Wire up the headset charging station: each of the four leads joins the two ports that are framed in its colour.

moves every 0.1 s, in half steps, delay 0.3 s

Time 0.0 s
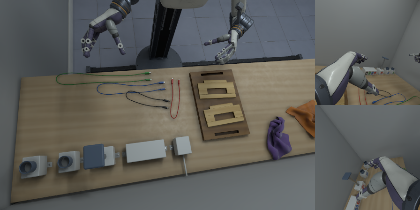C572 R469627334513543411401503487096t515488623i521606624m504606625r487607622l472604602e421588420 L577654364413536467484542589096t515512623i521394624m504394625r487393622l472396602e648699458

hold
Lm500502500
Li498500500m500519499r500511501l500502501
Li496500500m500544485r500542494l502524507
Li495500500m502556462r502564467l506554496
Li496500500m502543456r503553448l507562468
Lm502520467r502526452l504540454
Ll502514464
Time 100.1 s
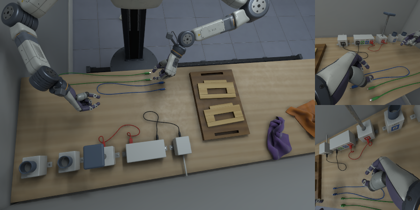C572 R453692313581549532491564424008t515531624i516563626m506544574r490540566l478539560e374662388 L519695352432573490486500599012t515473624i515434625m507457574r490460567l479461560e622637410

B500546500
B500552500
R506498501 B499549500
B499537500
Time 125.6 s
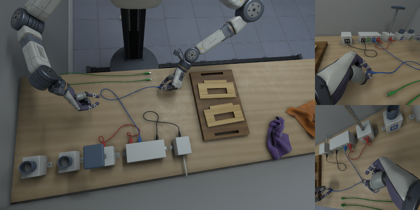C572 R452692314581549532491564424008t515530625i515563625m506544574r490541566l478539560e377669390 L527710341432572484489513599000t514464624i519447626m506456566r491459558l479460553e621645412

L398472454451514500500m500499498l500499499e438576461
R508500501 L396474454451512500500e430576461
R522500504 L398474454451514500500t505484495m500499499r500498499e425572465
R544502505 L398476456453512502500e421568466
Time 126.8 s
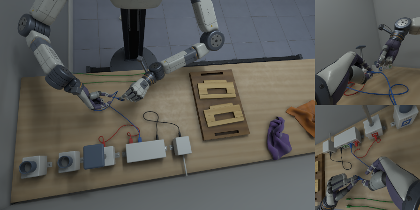C572 R465693315581549532491564424008t515530625i515563625m506544574r490541566l478539560e382673386 L480697319426548453508576564000t516464624i519447626m506455562r490457556l478459551e588675394

L500500500
R503506505497506495500
R506514511492514486500
R515526521489522480500
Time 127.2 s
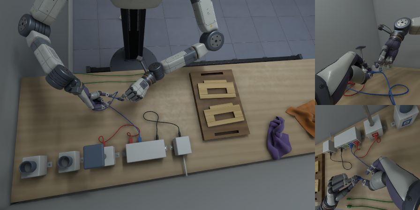C572 R465693315581549532491564424008t515530625i515563625m506544574r490541566l478539560e382673386 L480697319426548453508576564000t516464624i519447626m506455562r490457556l478458551e588675394

R520532524486524475500
R527528521489520480500 Lt505483494
R526520515494512489500
R519510505
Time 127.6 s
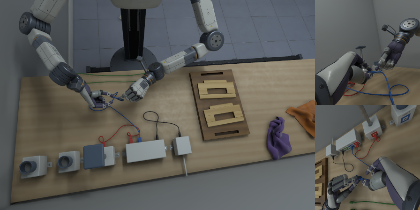C572 R468697318589542519489561421008t515530625i515563625m506544574r490541566l478539560e380677395 L480697319426548453508576564000t516464624i519447626m506455562r490457556l478458551e588675394

hold
hold
hold
R502500500t500507499i500496500
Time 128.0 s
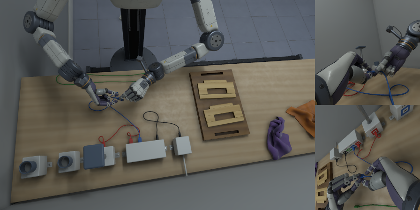C572 R472699319592538513487559420008t515530625i515563625m506544574r490541566l478539560e380680399 L480697319426548453508576564000t518464624i519447626m506455562r490457556l478458551e588675394

hold
Ri500496500
Rt500504500i501496500
Rt500498500i500496500
Rt500498500i500496500
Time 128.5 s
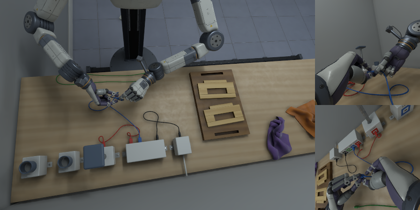C572 R472699319592538513487559420003t515535624i515561625m506544574r490541566l478539560e381681398 L480697319426548453508576564000t518464624i519447626m506455562r490457556l478458551e588675394

Rt500502499i500498499
Rt501508498i501495498m500499498r500500498l501500498
Rt501507498i501497498m500500497r500500497
Rt501505499l501500497
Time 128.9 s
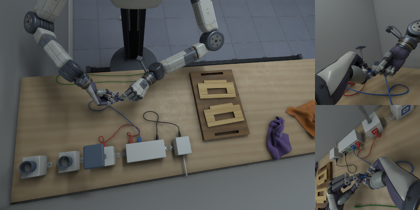C572 R472699319592538513487559420001t515535624i516557626m506544574r490541566l478539560e381681398 L480697319426548453508576564000t518464624i519447626m506455562r490457556l478458551e588675394

Rm500500497r500500497
Rm500500497r500500497l500500498
Rm500500497l500501498 L500500500t503491497i500509496
Rm500500497r500501498 Lt501500500i500501500
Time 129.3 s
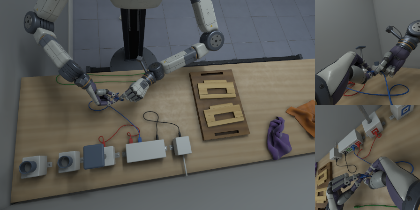C572 R472699319592538513487559420000t515538623i517556624m506544571r490540563l479539557e381681398 L480697319426548453508576564000t518464624i519446626m506455562r490457556l478458551e589675394

L507494505t500502500i500498500
L518488511t500504500i500496500
R494502497498504502500 L535482510504498503500t499510500i499488499m500501503r500501502l500501501
R484504489497512506500t500501500 L552480503511494506500t498510500i497488499m500501506r500504504l501502505e542478517
R463508477494524511500m500500501 L558488484521488510500t498504500i497492499r500501505l500502503e535476510
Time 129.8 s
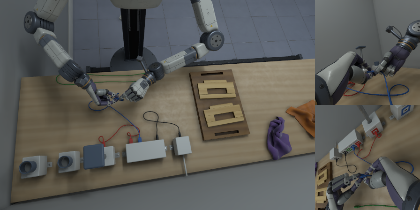C572 R472699319592538513487559420000t515539624i517556624m507544567r490541560l479540555e381681398 L480697319426548453508576564000t518465624i519445626m506455562r490457556l478458551e589675394

R442512462491538519500 L546502459528482513500m500500506r500501503l501502506e515480494
R425518453488548524500 L531518440534480514500i499501500m500500506r500500506e493488483
R420520448487554528500 L520524430534480514500l501501504e480488472
R422520446487556528500 L518526430534480514500m500501503e477486470
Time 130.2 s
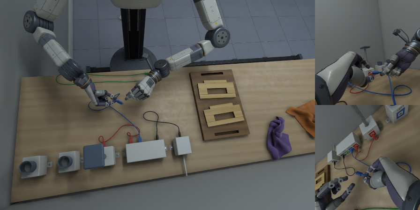C572 R468700316591542503477556421000t515540623i517554624m507544567r490541560l479540555e379680400 L490693319426549453501570571014t516474624i516433625m506456568r490459560l478460554e596671397

R426518447487556528500t500501499i500499500 L518524432534480516500m500500502r500500502l500500502e476482465
R426518447485558530500t500502499i500498500m500500499l500500499 L520524432534478516500i499500500
R426520447487558530500t500503499i500497500m500500498r500501498 L518526430534480514500
R426522447487558530500i500497499m500500497l500501498 L518526432532480512500
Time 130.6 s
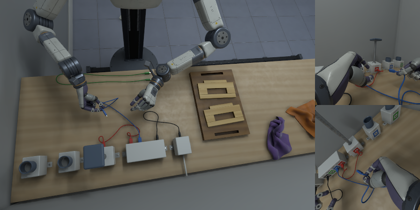C572 R452705305577556470442542431000t515540623i517554624m507544568r490541560l479540555e381683402 L494698306427552455485552584012t516472624i516434625m506457573r490460565l479461559e592668391

R425522442487558530500t500503499i500497499r500501498 L518524432532480514500e469484470
R425526438487556530500t500503499i500497499m500501498r500501498l500501498 L516520444527484511500e472488475
R426530434487556530500 L511514459521488508500
R438534426487550526500 L506508477511494504500
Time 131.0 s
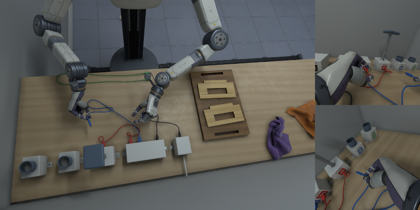C572 R437708294549564441414523455000t515542623i517553624m507544566r490542558l478541553e390689400 L498703293428554457470531590012t516472624i515434625m506456574r490460566l478461560e586665385

R457538420491538519500m500500499e572498437
R478538425494524511500e561490440
R493530444
R501520468500504502500
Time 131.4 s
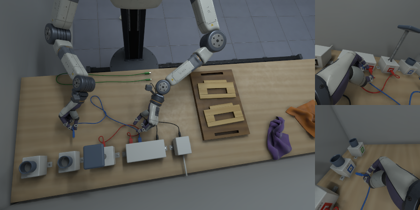C572 R424713283518564426402506482000t515542623i517552624m507545564r490543557l478542552e399692394 L500705286428555459462519591012t516472624i515434625m506456574r490460566l478461560e584663382

R502508486t500502500
Rt500499500i500501500m500500501r500499501l501500501
Rm500499503r500499502l501499502
Rt500501501i500499501m500499511r500498509l501498508
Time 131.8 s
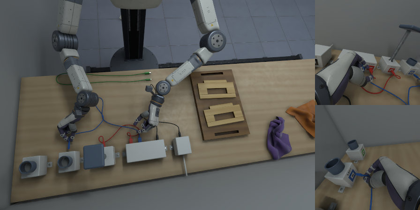C572 R420719271506563423400501492000t515542623i517552624m507545564r490543557l478542552e408690385 L500706286428556459462518591012t516472624i515434625m506456574r490460566l478461560e583664382

Rt500501501i500499501l500498507
Rt500502501i500498501
Rt500504500i500496499
Rt500505500i500495499
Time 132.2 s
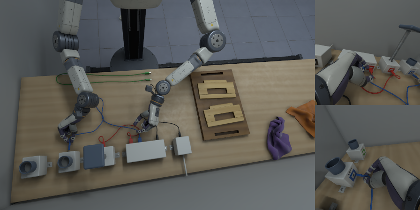C572 R421719271506563423400501493000t515540624i516554625m507543570r490541562l479540556e409690385 L500705286428556459462518591012t516472624i515434625m506456574r490460566l478461560e583664382

Rt501506500i501495499
hold
Rt501505499i501497499
Rt501510497i501490497m500500498r500500499l500500499
